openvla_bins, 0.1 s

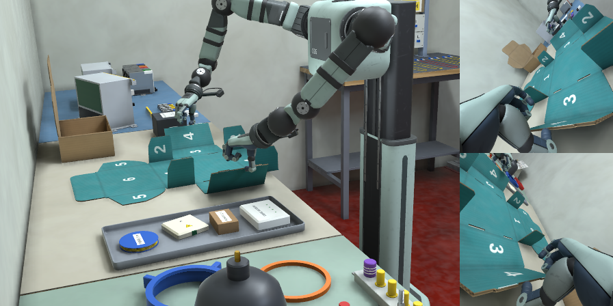R -149 -93 1907, -8 100 2, -45 -2 -89, 31, tips 13 10 91, 13 70 91, 5 37 62, -9 34 55. L 18 35 1463, -21 87 44, 79 42 -45, 31, tips 13 -10 91, 13 -70 92, 5 -37 63, -8 -34 55. Base. Camera 537, -5 -95 -29

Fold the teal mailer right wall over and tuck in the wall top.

126 131 134 128 128 128 95 128 128 128 128 128 128 128 128 128 128 128 128 129 134 123 128 128 128 92 128 128 128 128 128 128 128 128 128 128 128 128 128 128 128
